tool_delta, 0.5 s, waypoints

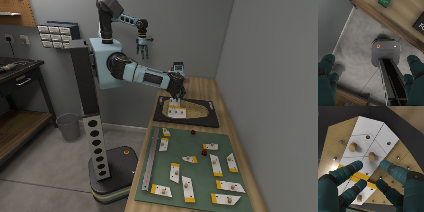R 167 602 1072, 8 98 -17, 92 -1 40, 26, tips 19 -21 131, 19 22 131, -19 16 132, -19 -15 132. L -113 386 1347, 0 100 0, 41 0 -91, 112, tips 19 66 131, 19 -66 131, -19 -66 131, -19 66 131. Base. Camera 678, 3 54 84, 100 -5 0

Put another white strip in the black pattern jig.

R454480481503500513505t500496500i500502500m500508500r500492500 L500500500500500500500 B500500500
